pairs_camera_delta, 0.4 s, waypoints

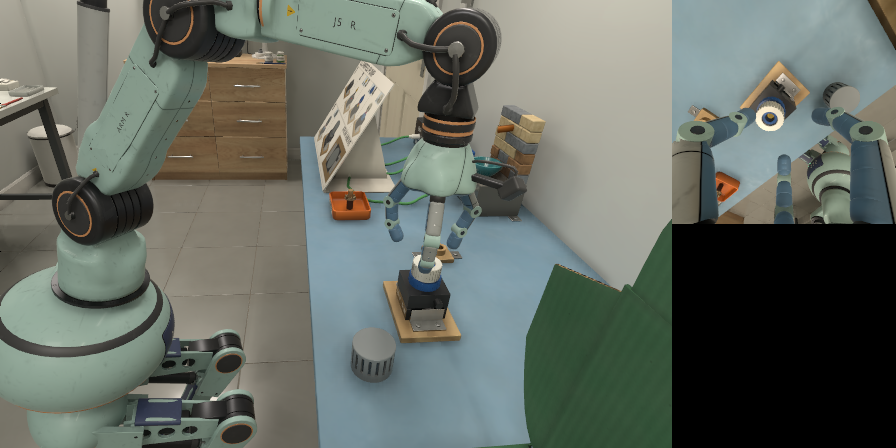R 124 28 545, -4 87 50, -95 12 -30, 72, tips 0 -44 147, 38 22 147, -38 22 147. Base. Camera 431, 4 -86 -50

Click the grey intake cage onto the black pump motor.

position x=-70 y=+96 z=-46 rotation rx=+0.0 ry=+0.0 rz=+0.1 grip=+1 thumb thumb_x=+0 thumb_y=-1 thumb_z=+0 index index_x=+1 index_y=+1 index_z=+0 middle middle_x=-1 middle_y=+0 middle_z=+0 | base forward=+0 left=+0 turn_left=+0.0
